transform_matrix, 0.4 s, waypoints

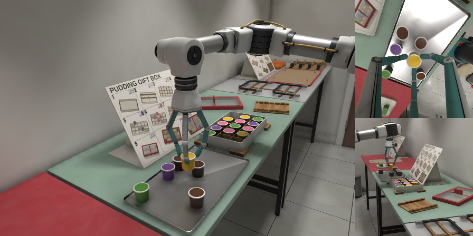R 539 128 98, 0 0 -100, -99 11 0, 40, tips 0 -26 200, 23 13 199, -23 14 200. Base. Camera 204 710 482, 50 -79 -37, -85 -52 -4
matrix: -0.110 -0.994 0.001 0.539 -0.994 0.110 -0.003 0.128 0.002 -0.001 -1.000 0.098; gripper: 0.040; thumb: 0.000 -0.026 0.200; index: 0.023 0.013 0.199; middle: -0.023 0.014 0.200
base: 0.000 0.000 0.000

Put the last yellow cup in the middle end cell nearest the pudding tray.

matrix: 0.206 -0.978 -0.013 0.540 -0.978 -0.205 -0.046 -0.026 0.042 0.022 -0.999 0.111; gripper: 0.025; thumb: 0.000 -0.020 0.198; index: 0.016 0.010 0.198; middle: -0.016 0.009 0.197
